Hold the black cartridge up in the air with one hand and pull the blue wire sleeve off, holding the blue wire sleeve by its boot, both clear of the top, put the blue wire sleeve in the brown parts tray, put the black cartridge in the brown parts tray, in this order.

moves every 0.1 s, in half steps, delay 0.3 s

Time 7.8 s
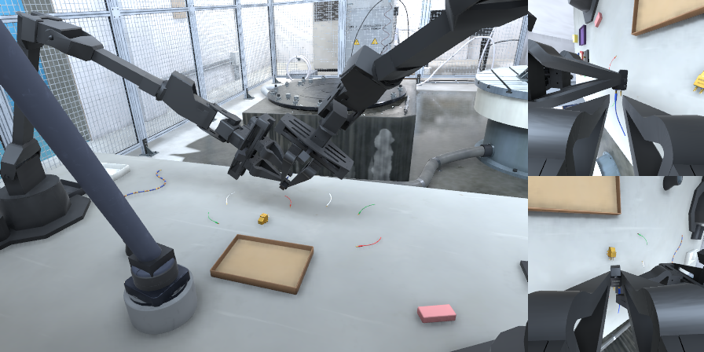C524 R504574407446580527428440534011 L507574414577553465449584517015

hold
hold
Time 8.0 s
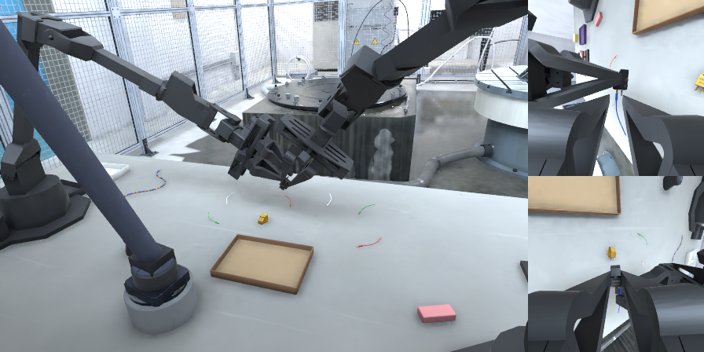C524 R504574407446580527428440534011 L508574414577553465450585517015

hold
hold
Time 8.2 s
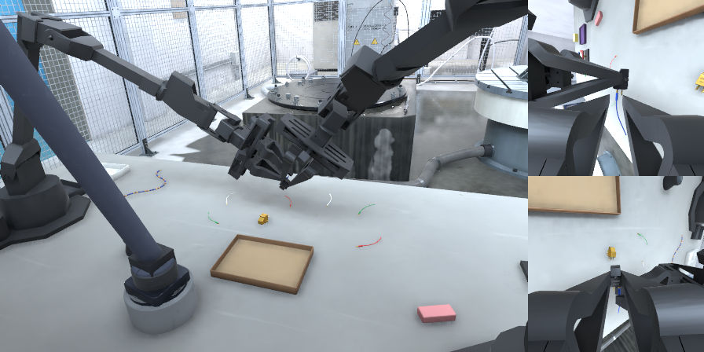C524 R504574407446580527428440534011 L508574414577553465450585517015

hold
L506478501
L506476501501498494485
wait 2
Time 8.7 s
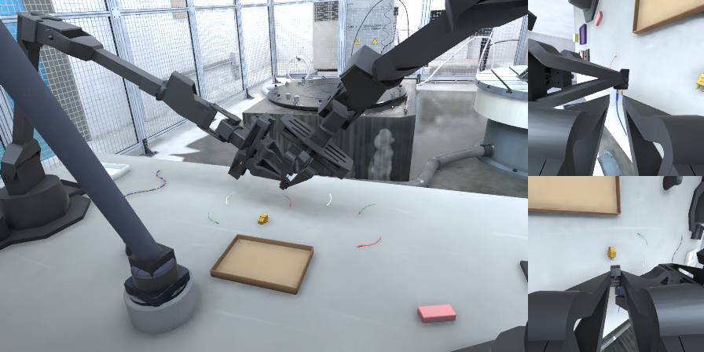C524 R504574407446580528428439534011 L508574414577553465450585518015

hold
hold
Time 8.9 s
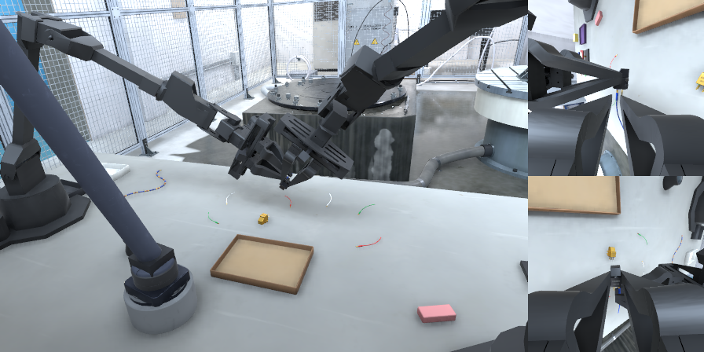C524 R504574407446580528428439534011 L508574414578553466450585518005

L506476501
L505476504
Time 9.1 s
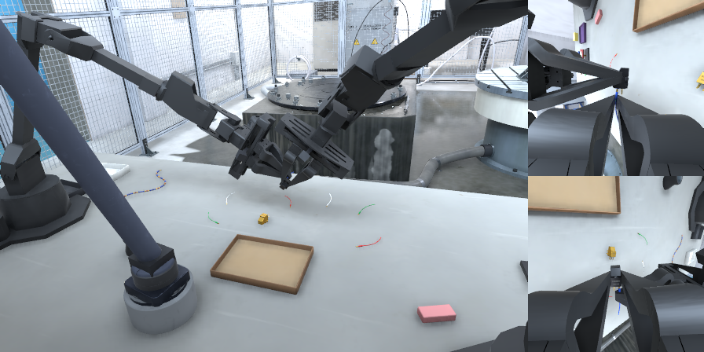C524 R504574407446580528428439534011 L508574415578553466450585518002

L509478511
L512480518499500496500
L517482530
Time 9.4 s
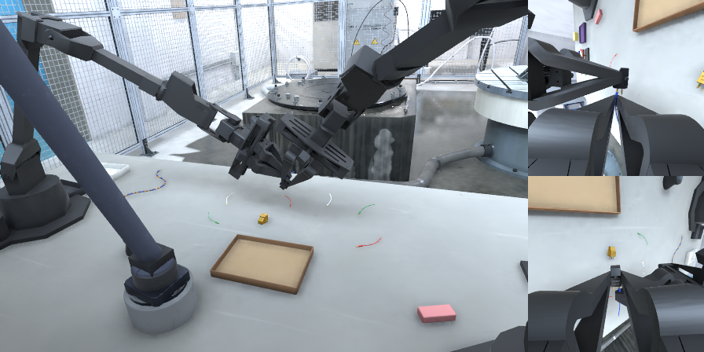C524 R504574407446580528428439534011 L508574415578553466450585518002

L521484539498498497500
L523486542
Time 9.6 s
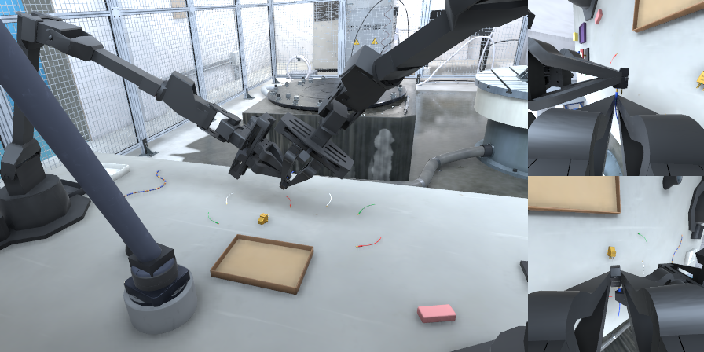C524 R504574408446579528428439534011 L508574415578553466450585518002

L521488539
L515486523
